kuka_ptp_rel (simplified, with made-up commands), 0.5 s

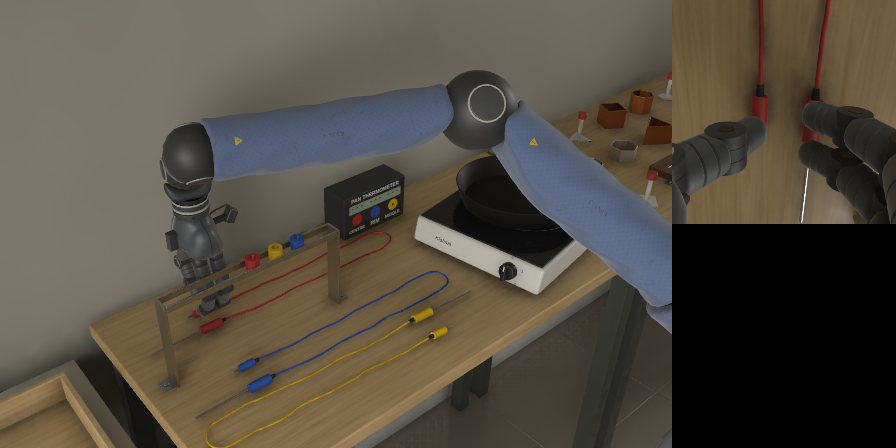R joints 128 -5 -130 59 -74 54 -15, 908 92 916, 0 0 -100, -96 29 0, 23, tips 0 -24 177, 15 22 178, -15 22 178. Torso joints 344. Base. Camera 127 800 1727, 48 -69 -54, -83 -56 -1

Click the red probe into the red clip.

PTP_REL {A1 0.14, A2 1.44, A3 2.69, A4 3.30, A5 0.07, A6 -2.08, A7 2.99}
